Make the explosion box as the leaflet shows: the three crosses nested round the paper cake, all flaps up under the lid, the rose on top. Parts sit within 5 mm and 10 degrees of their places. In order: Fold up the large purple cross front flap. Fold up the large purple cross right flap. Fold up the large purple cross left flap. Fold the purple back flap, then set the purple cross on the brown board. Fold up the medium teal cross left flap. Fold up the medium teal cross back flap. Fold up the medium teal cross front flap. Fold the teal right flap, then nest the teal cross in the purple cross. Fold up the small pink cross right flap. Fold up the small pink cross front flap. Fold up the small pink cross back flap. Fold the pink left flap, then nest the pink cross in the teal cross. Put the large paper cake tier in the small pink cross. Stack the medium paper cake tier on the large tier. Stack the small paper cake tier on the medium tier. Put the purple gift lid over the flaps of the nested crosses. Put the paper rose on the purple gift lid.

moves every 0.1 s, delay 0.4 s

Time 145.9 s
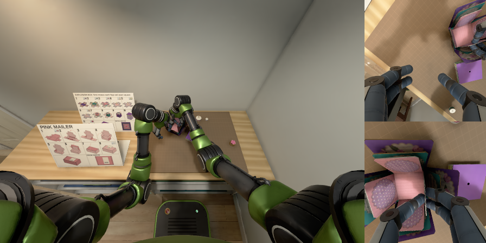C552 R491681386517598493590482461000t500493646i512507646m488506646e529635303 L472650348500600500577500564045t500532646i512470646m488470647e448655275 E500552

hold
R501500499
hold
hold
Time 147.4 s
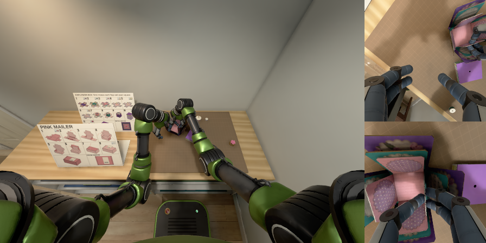C552 R492684386511599497591488461000t500492646i512508646m488507646e531639300 L472650348500600500577500564045t500532646i512470646m488470647e447655275 E500552

Rt500497500
hold
hold
Ri500501500
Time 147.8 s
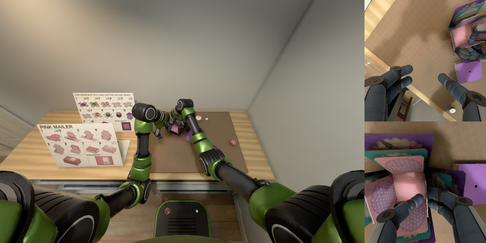C552 R492685385511599496591488461007t500487646i512512646m488511646e532639300 L472650348500600500577500564045t500532646i512470646m488470647e448655275 E500552

hold
hold
hold
hold
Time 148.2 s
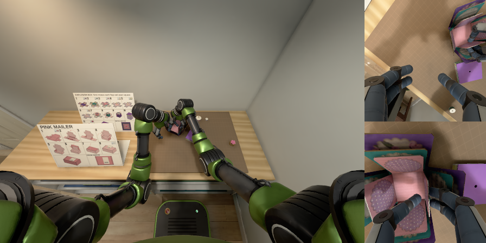C552 R492685385511599496591488461012t500484646i512513646m488514646e532639300 L472650348500600500577500564045t500532646i512470646m488470647e448655275 E500552

R500496499
R500491499
R500483499
R500478499
R501473499
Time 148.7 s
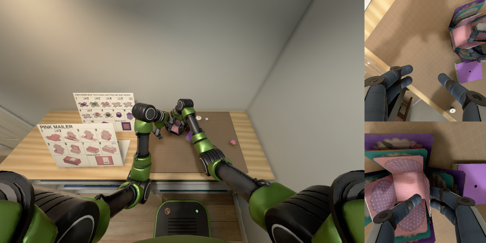C552 R492685385511599496591488461013t500484646i512514646m488514646e532639300 L472650348500600500577500564045t500532646i512470646m488470647e448655275 E500552

R503472501501501500500t500496500i500504501m500504501
R517476510501504501500
R532483521502507502500t500497500i500503500
R546491530503512504500
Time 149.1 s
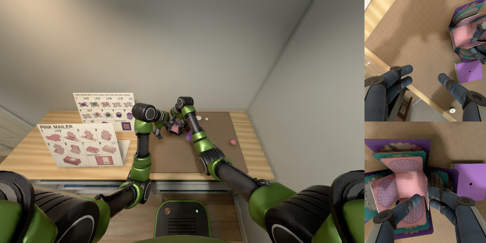C552 R492679385511599496591488461013t500484646i512514646m488514646e531638300 L472650348500600500577500564045t500532646i512470646m488470647e448655275 E500552

R552496534504515505500
R551502532505519506500
R548505530505520507500
R546511531505521507500
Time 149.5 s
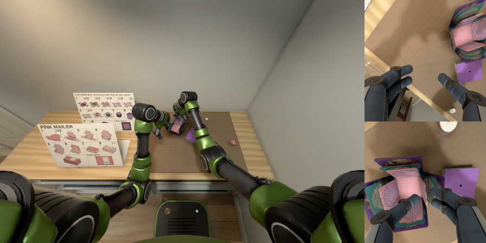C552 R498672390510600497589490456020t500481646i512517647m488518647e533637303 L472650348500600500577500564045t500532646i512470646m488470647e448655275 E500552

R547515533504519507500
R546521534503517506500
R542522531503513504500
R529517521502508502500
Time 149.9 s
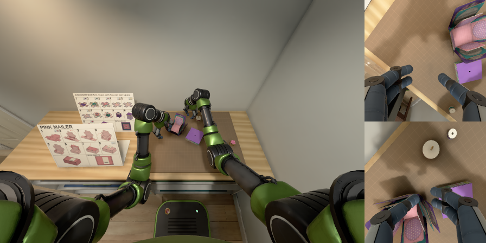C552 R514673401502600501578499438020t500481646i512518646m488518647e540636306 L472650348500600500577500564045t500532646i512470646m488470647e447655275 E500552

hold
hold
hold
hold
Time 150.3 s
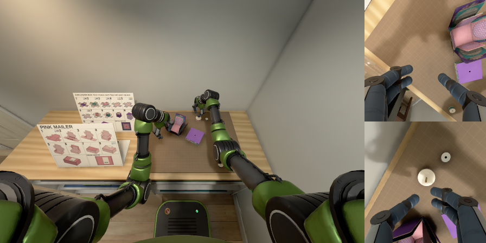C552 R529680412496600504565506424020t500481646i512518646m488518647e547633310 L472650348500600500577500564045t500532646i512470646m488470647e447655275 E500552

hold
hold
R499504498
R497509498
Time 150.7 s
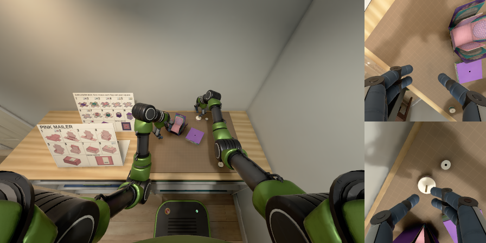C552 R531681414496600505564507423020t500481646i512518646m488518647e549632311 L472650348500600500577500564045t500532646i512470646m488470647e447655275 E500552

R497514498
R498515498
R499514499
R500512499
R500507499
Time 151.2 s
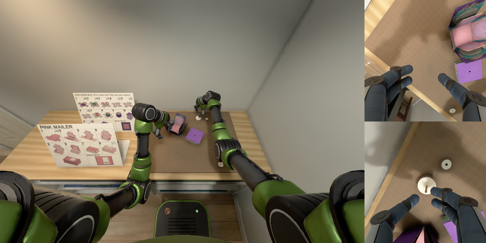C552 R530683414496600505564507423020t500481646i512518646m488518647e549632311 L472650348500600500577500564045t500532646i512470646m488470647e447655275 E500552

hold
R500501499
hold
Rt500506500i500495500m500494500
